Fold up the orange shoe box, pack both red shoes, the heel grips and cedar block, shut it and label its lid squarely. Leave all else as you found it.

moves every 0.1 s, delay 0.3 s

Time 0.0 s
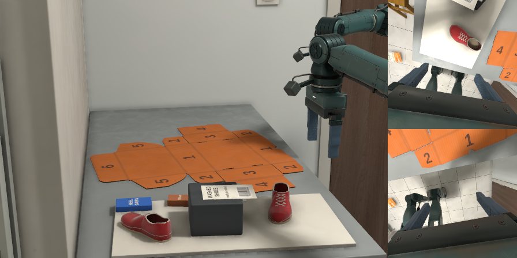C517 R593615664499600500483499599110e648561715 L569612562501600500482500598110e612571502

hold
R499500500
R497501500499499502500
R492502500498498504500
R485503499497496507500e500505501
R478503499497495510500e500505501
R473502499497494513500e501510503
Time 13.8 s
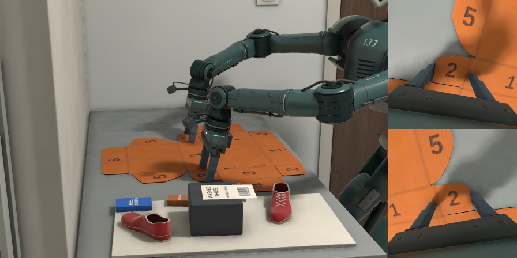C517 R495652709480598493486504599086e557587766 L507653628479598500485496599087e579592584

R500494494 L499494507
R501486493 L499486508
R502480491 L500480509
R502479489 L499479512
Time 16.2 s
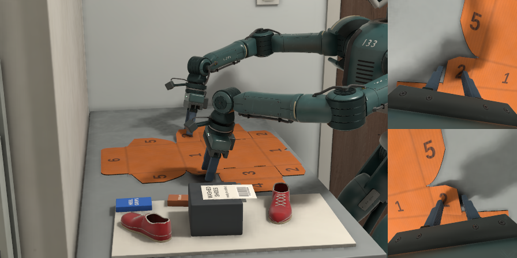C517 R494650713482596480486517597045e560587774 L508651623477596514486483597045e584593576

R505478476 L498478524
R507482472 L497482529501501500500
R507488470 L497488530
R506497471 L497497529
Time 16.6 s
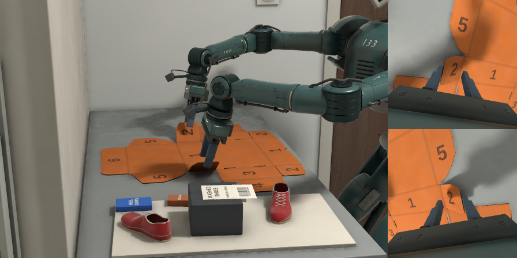C517 R495642708482596481487516598046e559584771 L507642628477596513485483597046e582590579

R506505471 L497505528501500500500
R506509473496500499500 L497509527504500501500
R506510474493500498500 L497510526507500502500
R505514477494500499500 L498514523506500501500
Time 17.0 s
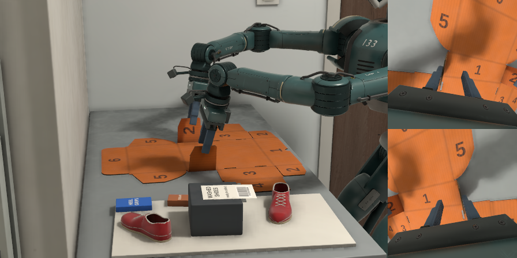C517 R497638696482596481486517598045e556581765 L506639640477596514486483597045e577587586

R505519479 L498519521
R503522485 L498521516
R501519491 L498519509
R501512495 L499512504
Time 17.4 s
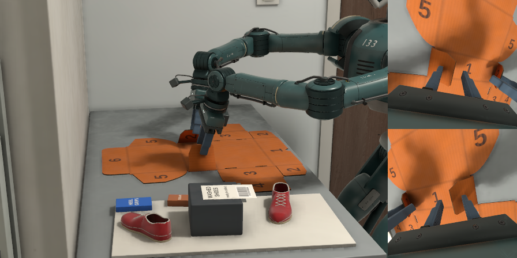C517 R499643685483595474486524596045e554585760 L505644651476595520486476596045e575591590

L500505501
hold
hold
R497487509503500500500 L500487492496500499500
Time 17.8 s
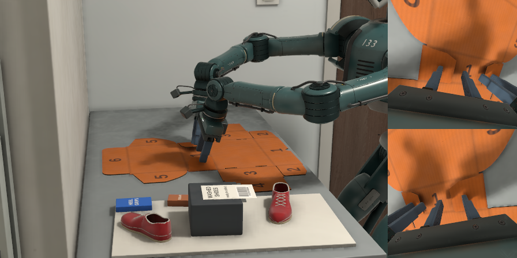C517 R500649682483595474486524596045e553588756 L504650654476595520486476596045e574594594

R494474520507500501500 L500475481492500499500
R491476534511500502500 L503476467489500499500
R495489541513500501500 L510488460488500497500
R514498538509499497500 L525498468493500494500
R534502529504499494517 L541503484498500493517
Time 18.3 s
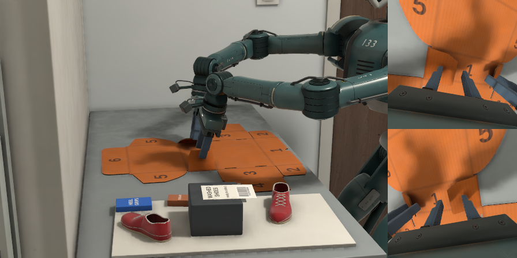C517 R499644686482596479486519597045e553585757 L504645651476596515486482597045e574590593

R544504520502500495500 L548504496500500494500
R543505515501500497500e512496527 L546505500
R533506523500500498500 L538507489501500498500
R521506534500500498500 L530508474501500498500
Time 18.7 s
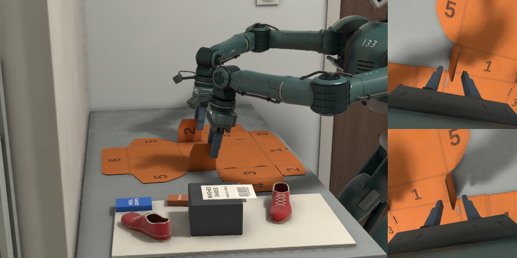C517 R504641701486599491485507599050e556581766 L514642638483598504485493599049e578587584

R510507542500500498500 L522507463
R502507545500500498500 L517506458500501498500
R499507545500500498500 L514506457500501498500
R498506545501500498500 L513507457500500498500
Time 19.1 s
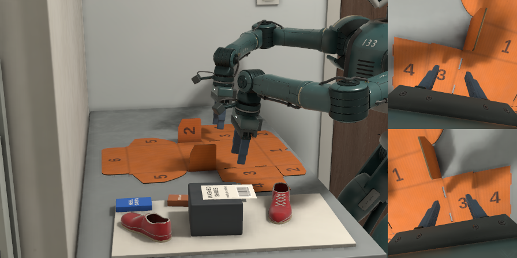C517 R519644713489599492486507599062e566581783 L532645631487599505485493599062e590588569

R498506545 L513507456500500498500
R499506542500500499500 L513507459
R500510526500500499500 L508510475500500499500
R500513509 L502513492e505500497
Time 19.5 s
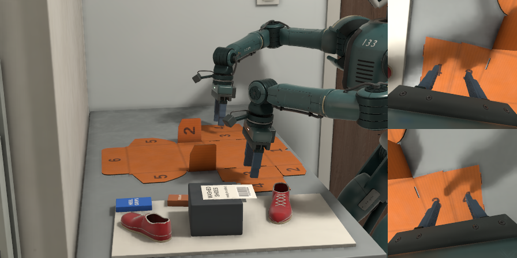C517 R520647732492599492486507599062e575582793 L538648612489599506485493599062e602589559

R499514500e498502498 L499513500
R500510497e496498497 L499509503
R501505492e496500496 L499505508
R502502487e495503495 L498504512
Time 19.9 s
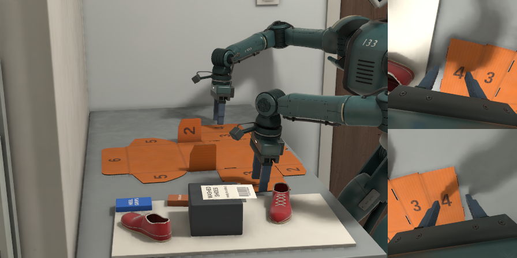C517 R520651742493599492486507599062e578584796 L540652603490599506486493599062e606589557

R502502489e495502495 L498504512
R501502495e497498498
Re500499500
hold
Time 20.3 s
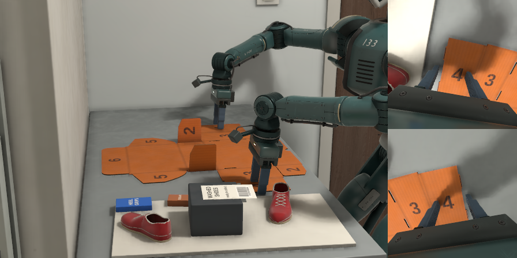C517 R520653739493599493486506599063e576584795 L540653605490599504485494599063e604589558

L500503505
R500501498
R501498497 L500499505
R501493496 L499494506
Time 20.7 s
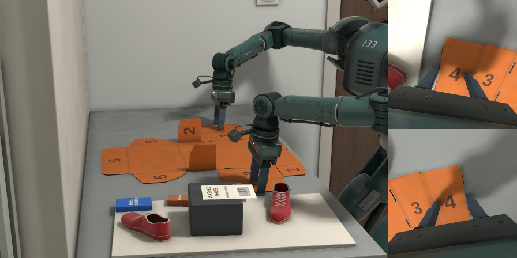C517 R520653738492599493486506599062e576583794 L540653606490599504485495599063e603590558

R501484494 L499486507
R502477492 L499479509
R502475487 L498476513
R503476484 L498477517
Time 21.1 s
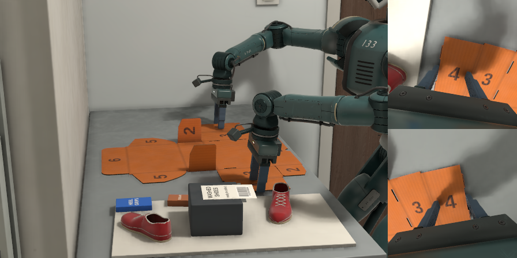C517 R520651738493600493486506599063e576583795 L540652606491599504485495599064e603590558

R503479481 L497479519
R503485482 L498485519
R501500493 L499500508
R499516507 L501515494
